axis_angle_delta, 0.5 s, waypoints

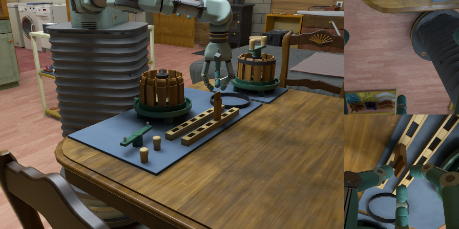R 593 -391 861, 2 -1 -100, -90 44 -2, 28, tips 0 -22 146, 19 11 146, -19 11 147. L 413 198 1044, 0 0 -100, 0 -100 0, 142, tips 0 82 147, 71 -41 147, -71 -41 147. Base. Camera 664 -1477 1186, -19 91 -37, 98 20 -1

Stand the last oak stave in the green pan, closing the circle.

right position: 0.0 0.1 -3.1; gripper: 2.8; thumb: 0.0 0.0 0.0; index: 0.0 0.0 0.0; middle: 0.0 0.0 0.0
left position: 0.0 -0.1 0.0; rotation: 0.66 -0.75 -0.08 0.1
base: 0.1 0.0 0.0
